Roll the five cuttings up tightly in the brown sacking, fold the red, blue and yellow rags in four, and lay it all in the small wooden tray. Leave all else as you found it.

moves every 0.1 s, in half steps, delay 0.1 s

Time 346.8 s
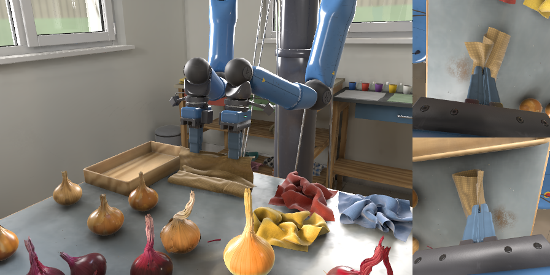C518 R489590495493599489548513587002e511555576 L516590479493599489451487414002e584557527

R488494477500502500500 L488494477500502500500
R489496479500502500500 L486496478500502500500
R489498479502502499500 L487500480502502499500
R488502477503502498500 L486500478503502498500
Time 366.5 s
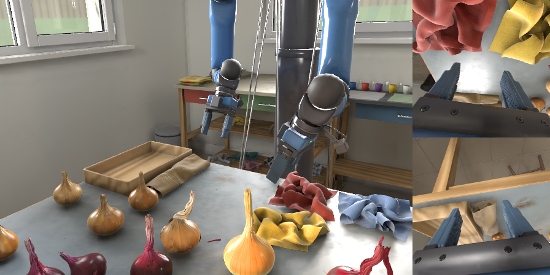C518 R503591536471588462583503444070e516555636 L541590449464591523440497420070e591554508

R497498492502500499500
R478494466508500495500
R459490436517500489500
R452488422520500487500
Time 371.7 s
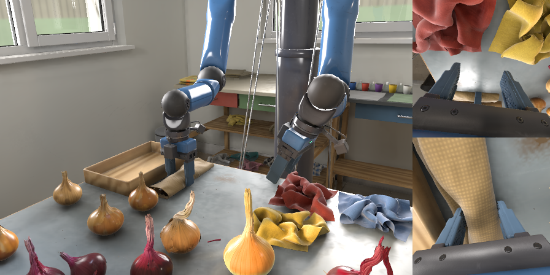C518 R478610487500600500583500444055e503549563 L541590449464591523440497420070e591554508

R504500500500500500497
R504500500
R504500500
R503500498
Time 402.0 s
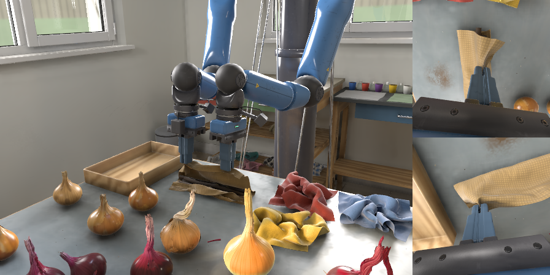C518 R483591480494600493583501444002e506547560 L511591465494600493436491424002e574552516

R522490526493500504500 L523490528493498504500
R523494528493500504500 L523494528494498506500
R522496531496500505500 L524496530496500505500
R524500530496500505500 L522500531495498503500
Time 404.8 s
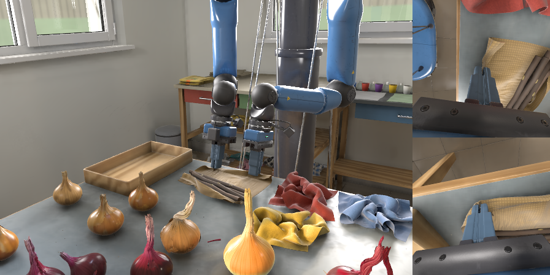C518 R504609510486597481583501444002e517560600 L532609493486597481441476423002e610560543

R502498506 L501498502
R502496506500500500535 L502496503500500500516
R506490513 L508488509
R511482521500500500512 L514482515
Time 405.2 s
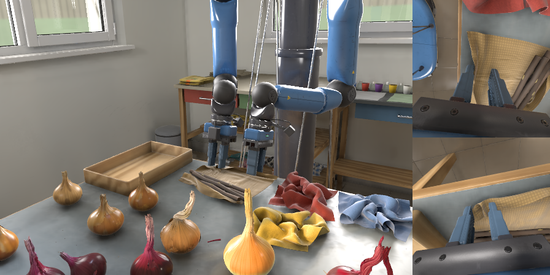C518 R504608511486597481583501444035e517560601 L532608493486597481441476423028e610560543

R515474524 L517474515
R512466518501496502500 L515466512
R496460505502484503500 L508460497
R482458488504470507500 L499458479500500500503
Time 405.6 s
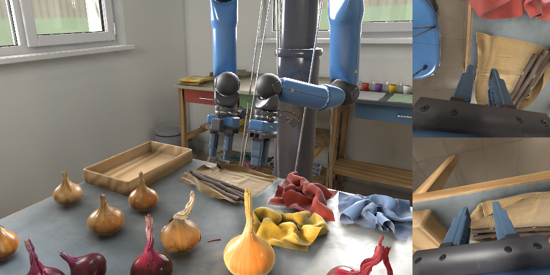C518 R507602515485597481584502446040e517560605 L536602496486597481441476423028e613560545

R474460474507464507500 L491462463
R471468469506464506500 L486468459
R474480471505464504500 L484480465502500499500
R478492474507464503497 L483492470503500498500
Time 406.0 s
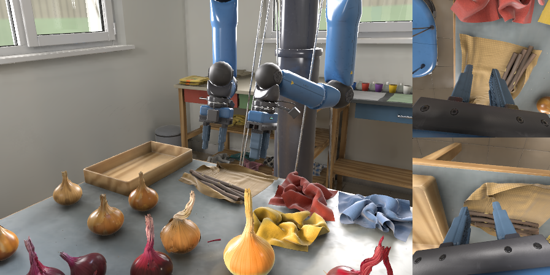C518 R501594510486597481595508471040e517560598 L533594489485597481441476423031e607560542

R479496475507466503500 L483496470505500497500
R481498474507466503500 L483498470504498495500
R481498474507466500500 L483498473502500496500
R481498474507466500500 L483498473503500498500
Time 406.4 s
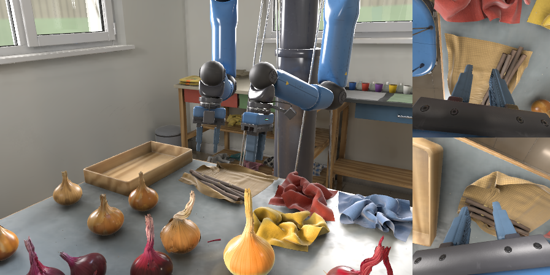C518 R497593504490598483599510498040e515559591 L530593482488598484441480422031e599560537

R479498475506466501500 L484498472505500497500
R482498476507466503500 L484496472505500497500
R482496476507466503500 L483496473505500497500
R482496476506466501497 L483498473
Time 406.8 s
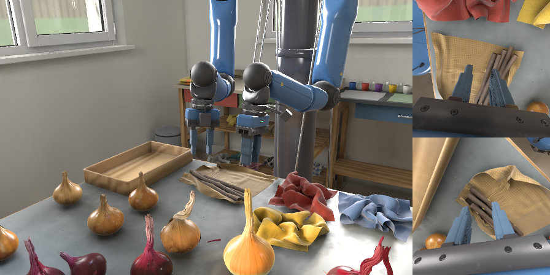C518 R492593498493599486596511525037e513557583 L526593476490599488440485421031e592559531

R483498478506466501500 L481498474503500498500
R481500479507466500500 L481498474504500495500
R481498479507466500500 L483498473504500495500
R483498478507466503500 L483500473505500497500
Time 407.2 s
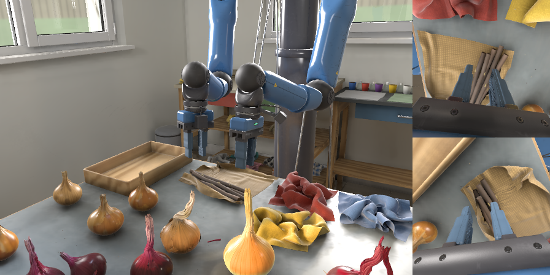C518 R488593493496599490586509550034e510555575 L522593470493599491440489421031e586557525

R483500478507466503500 L481500474503500498500
R484498479506466501496 L482498476503500498500
R484498479506466501500 L482498476505500497500
R485500481506468501500 L483498478
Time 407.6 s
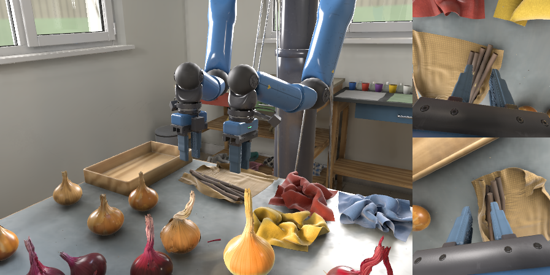C518 R485593488497600494570507571034e507552568 L518593464496600495440493421031e580555519

R491500489504480502500 L489498486502500499500
hold
R501498502500500500500
hold
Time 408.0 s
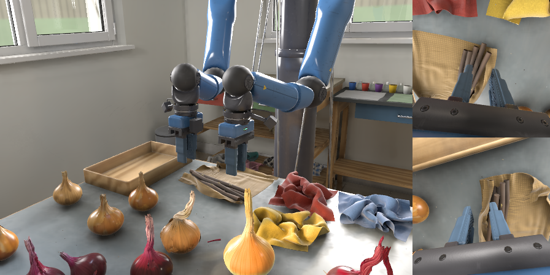C518 R483593486496600496560505580030e506550564 L516593461497600496440495420031e576553515

hold
hold
R528504513497500502494
R552510526495500503500
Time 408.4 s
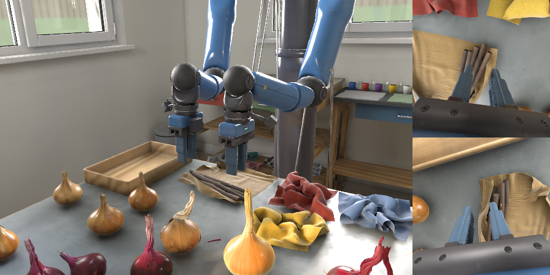C518 R484593487496600495561506579030e506550564 L516593461497600496440495420031e576553515

R559512529495500503500
R555512526493500504500
R550516525493500504494
R545520521495500503500
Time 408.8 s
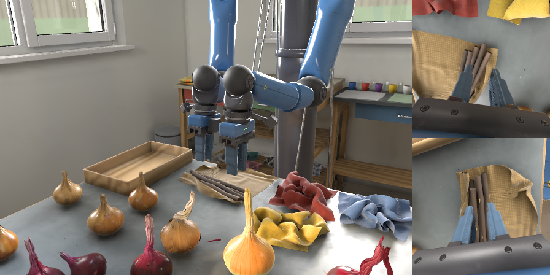C518 R496596493493599491560512579018e512555574 L516593462497600496440495420031e576553515

R541524516497500502494
R539526516497500502500
R536530515497500502496
R534532512
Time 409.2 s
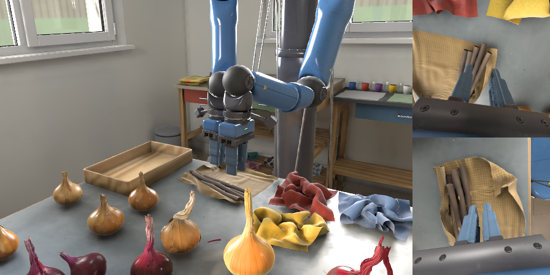C518 R505601497491599488560515579006e516557582 L516593461497600496440495420031e576553515

R528530510498500501497
R519526511498500501500
R511518514
R504510514
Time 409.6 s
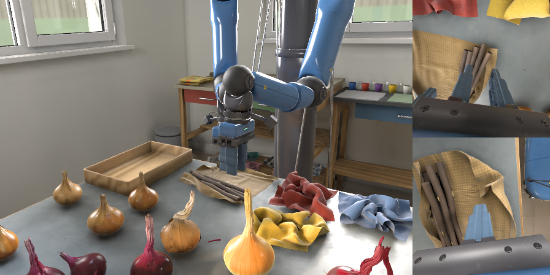C518 R511608499490599486560517578000e517558586 L516593461497600496440495420031e576553515

R498506516
R496506517
R493504519498500501500
R491502523
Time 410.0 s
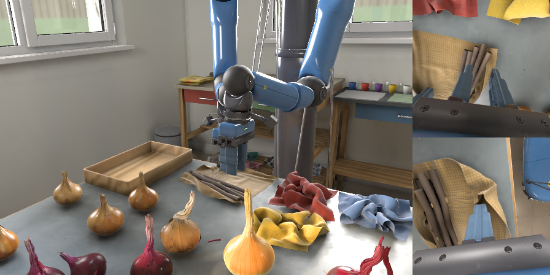C518 R510609503490599486560517578000e517559590 L516593461497600496440495420031e576553515

R489502524498500501500
R487502525499500503500
R483502525499500503500
R482502528498500501500
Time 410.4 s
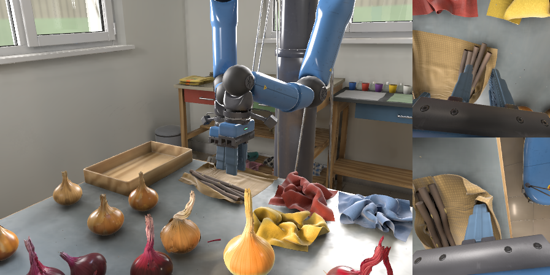C518 R508610508488598485559519578000e517560596 L516593461497600496440495420031e576553515

R484500527497500502500
R486500526
R486500526
R487500525
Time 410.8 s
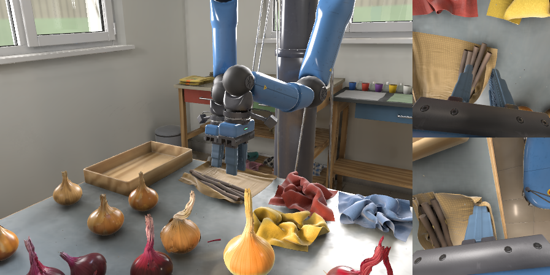C518 R504610514487598484559521578000e517560602 L516593461497600496440495420031e576553515

R487500525498500501500
R487500525
R487500525
R488500522
